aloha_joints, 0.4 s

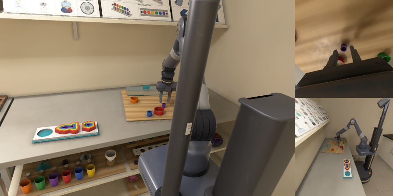R joints 16 42 83 0 54 -6, 523 -134 56, 1 0 -100, -19 -98 0, 40. Torso joints 514. Base. Camera -360 388 558, 82 -37 -44, -38 -92 7
[0.285, 0.739, 1.448, 0.004, 0.949, -0.096, 0.36, 0.514, 0.000, 0.000, 0.000]

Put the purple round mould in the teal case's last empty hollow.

[0.284, 0.742, 1.443, 0.005, 0.953, -0.096, 0.32, 0.514, 0.000, 0.000, 0.000]
